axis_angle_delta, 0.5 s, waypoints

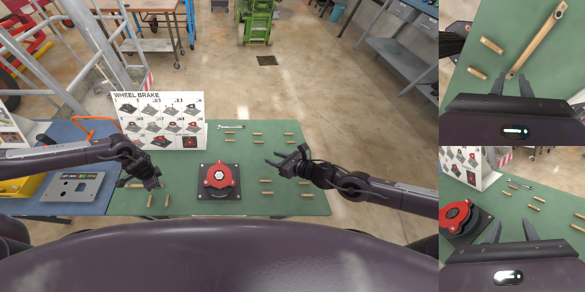R 433 -226 137, 64 50 -59, 61 -79 0, 46. L 352 281 40, 0 0 -100, 87 49 0, 31. Base. Head 0 57. Camera 124 0 709, 54 0 -84, 0 -100 0

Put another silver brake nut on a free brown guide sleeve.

left position: 0.0 0.0 -1.3; rotation: 0.02 0.12 0.99 0.5
base: 0.0 0.0 0.0
